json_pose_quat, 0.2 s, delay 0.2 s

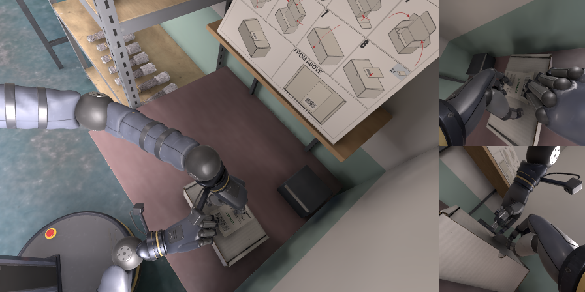R 576 -89 883, 84 -14 -53, 54 9 84, 0, tips 16 41 123, 17 52 125, 6 45 64, -10 42 57, -22 41 52. L 610 -54 879, -13 4 -99, -83 55 13, 42, tips 15 -8 124, 15 -85 125, 6 -44 74, -10 -40 66, -22 -39 59. Base. Camera 470 -164 1528, 26 40 -88, 93 -34 13
{"right": {"position": [0.576, -0.089, 0.883], "rotation": [0.397, 0.614, 0.621, 0.282], "gripper": 0.000, "thumb": [0.016, 0.041, 0.123], "index": [0.017, 0.052, 0.125], "middle": [0.006, 0.045, 0.064], "ring": [-0.010, 0.042, 0.057], "little": [-0.022, 0.041, 0.052]}, "left": {"position": [0.610, -0.054, 0.879], "rotation": [0.047, 0.473, -0.879, -0.048], "gripper": 0.042, "thumb": [0.015, -0.008, 0.124], "index": [0.015, -0.085, 0.125], "middle": [0.006, -0.044, 0.074], "ring": [-0.010, -0.040, 0.066], "little": [-0.022, -0.039, 0.059]}, "base": [0.000, 0.000, 0.000]}

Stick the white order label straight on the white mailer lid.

{"right": {"thumb": [0.016, 0.044, 0.122], "index": [0.017, 0.049, 0.124], "middle": [0.006, 0.045, 0.065], "ring": [-0.011, 0.043, 0.056], "little": [-0.022, 0.042, 0.052]}, "left": {"position": [0.610, -0.058, 0.867], "rotation": [0.046, 0.473, -0.879, -0.046], "little": [-0.021, -0.039, 0.059]}}
